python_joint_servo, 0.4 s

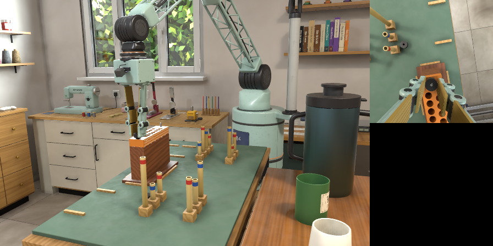R joints -17 43 81 0 56 0, 884 270 206, 0 0 -100, 30 -95 0, 29. Torso joints 175. Base. Camera 1356 1271 453, -55 -81 -20, -83 56 -3
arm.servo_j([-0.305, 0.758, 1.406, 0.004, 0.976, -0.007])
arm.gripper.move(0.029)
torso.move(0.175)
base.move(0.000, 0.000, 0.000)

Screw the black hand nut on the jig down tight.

arm.servo_j([-0.305, 0.756, 1.407, 0.002, 0.975, 0.675])
arm.gripper.move(0.018)
